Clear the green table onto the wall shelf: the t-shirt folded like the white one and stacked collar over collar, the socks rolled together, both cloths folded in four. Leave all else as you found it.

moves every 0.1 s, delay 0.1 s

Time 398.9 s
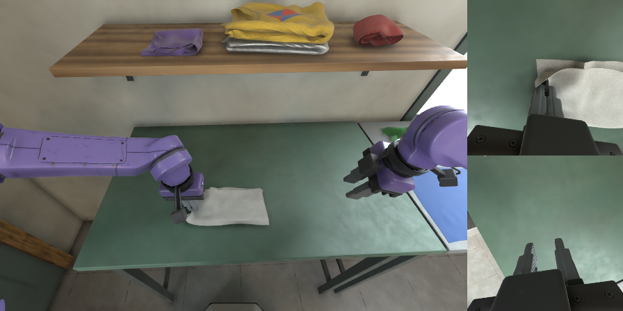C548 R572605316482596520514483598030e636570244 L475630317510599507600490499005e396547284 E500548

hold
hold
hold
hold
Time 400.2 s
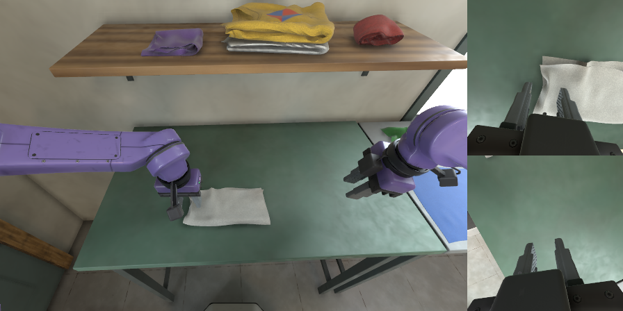C548 R572605316482596520514483598030e636570244 L472624317506600507600495499040e396544281 E500548

hold
hold
L500499500
hold
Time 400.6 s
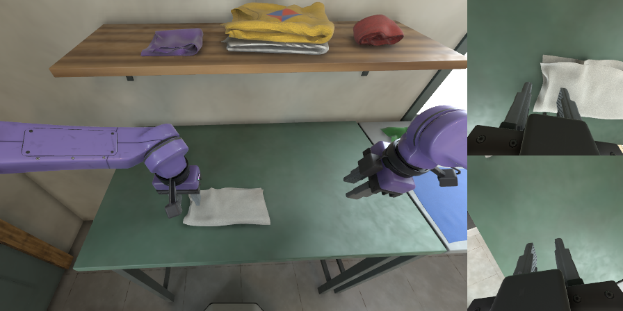C548 R572605316482596520514483598030e636569243 L472622317505600507600495499040e396544281 E500548

hold
L503502500499499501504
L509506501498498502500
L512510501497497503500
L512513501497496503500
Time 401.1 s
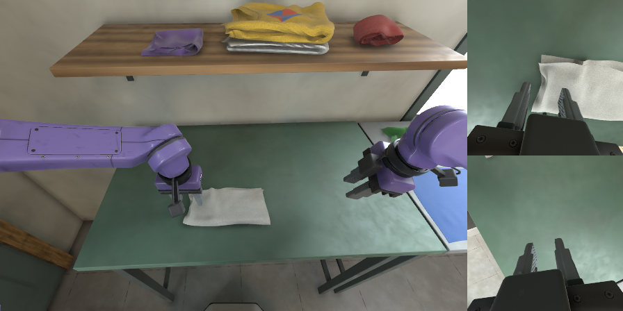C548 R572605316482596520514483598030e636570244 L474624317504600505600496500044e399543283 E500548

L508516501
L504519500
L501518500500499501503
L500514500
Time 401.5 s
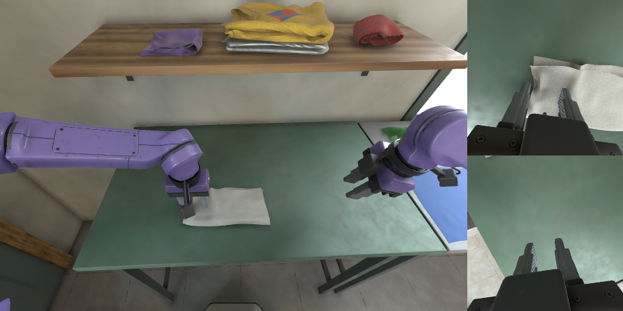C548 R572605316482596520514483598030e636569244 L476628317502600504600498503045e402544286 E500548

L500508500500500500500
hold
L499505500
L499504500
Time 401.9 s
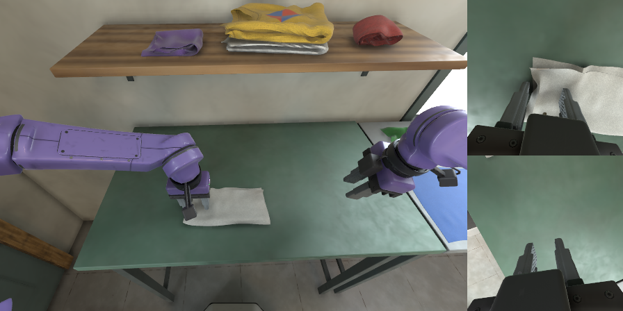C548 R572605316482596520514483598030e636570244 L476630318502600504600498503047e402545287 E500548

L499503500
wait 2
L500503500500500501488
L502503500
L504502500500500502487
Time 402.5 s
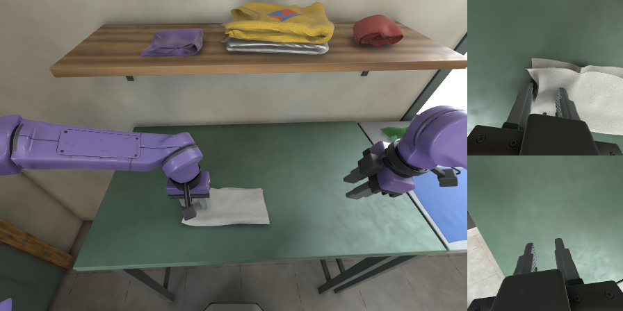C548 R572605316482596520514483598030e636570244 L476630318502600504600498503035e402545287 E500548

L506502500500500501500
L507503500500500500490
L509502500
L509502499500500498493
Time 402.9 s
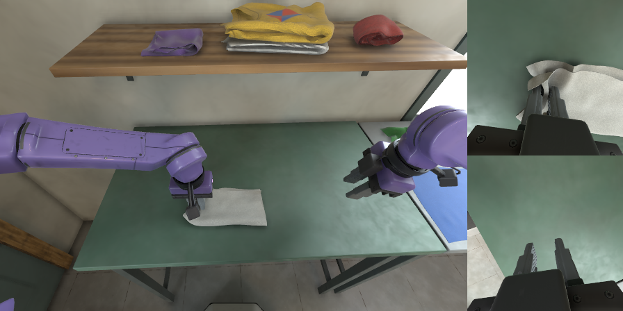C548 R572605316482596520514483598030e636570244 L478630318501600503600498503014e404545288 E500548

L510502500500500497493
L510502500500500496500
hold
hold
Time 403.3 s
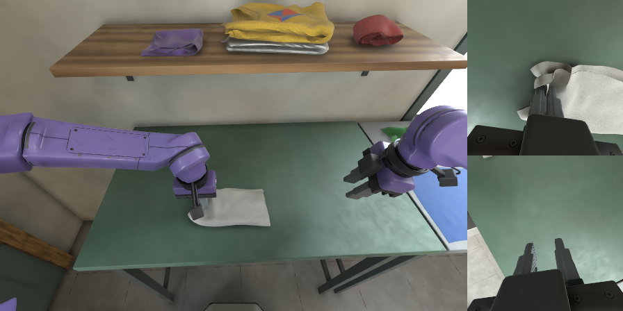C548 R572605316482596520514483598030e636570244 L481630318504600503600496503004e405546289 E500548

hold
L501502500500500499500
hold
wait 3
L500495500501500500500
